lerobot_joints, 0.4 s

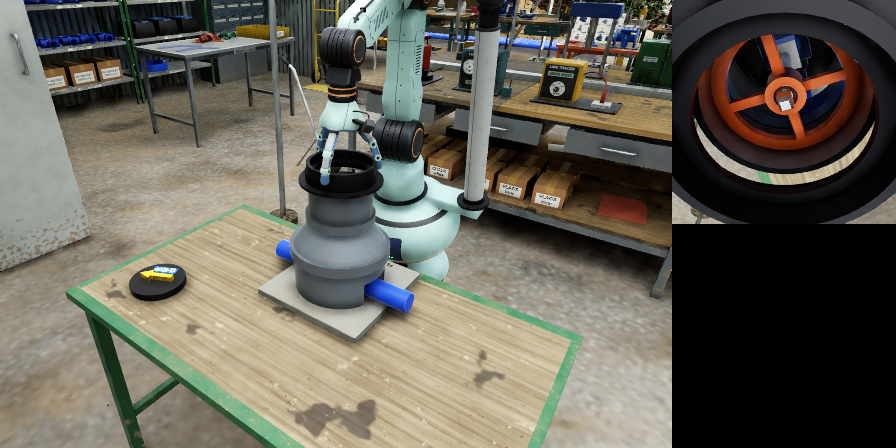R joints -8 -21 122 -2 68 54, 271 32 338, 0 -1 -100, 69 -72 0, 142, tips 0 -85 144, 74 43 143, -71 41 145. Torso joints 143. Base. Camera 1051 607 732, -70 -52 -49, -61 80 1
{"j1.pos": -7.6, "j2.pos": -21.0, "j3.pos": 121.7, "j4.pos": -1.9, "j5.pos": 68.0, "j6.pos": 54.3, "grip.pos": 100, "thumb_x.pos": 0.0, "thumb_y.pos": -84.9, "thumb_z.pos": 143.9, "index_x.pos": 74.2, "index_y.pos": 42.9, "index_z.pos": 143.3, "middle_x.pos": -71.3, "middle_y.pos": 40.9, "middle_z.pos": 145.3, "t1.pos": 143.0, "forward.pos": 0.0, "left.pos": 0.0, "turn_left.pos": 0.0}

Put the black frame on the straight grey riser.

{"j1.pos": -7.6, "j2.pos": -20.3, "j3.pos": 123.3, "j4.pos": -1.9, "j5.pos": 65.6, "j6.pos": 54.3, "grip.pos": 97, "thumb_x.pos": 0.0, "thumb_y.pos": -56.2, "thumb_z.pos": 150.9, "index_x.pos": 32.6, "index_y.pos": 18.8, "index_z.pos": 151.2, "middle_x.pos": -30.2, "middle_y.pos": 17.5, "middle_z.pos": 151.1, "t1.pos": 143.2, "forward.pos": 0.0, "left.pos": 0.0, "turn_left.pos": 0.0}
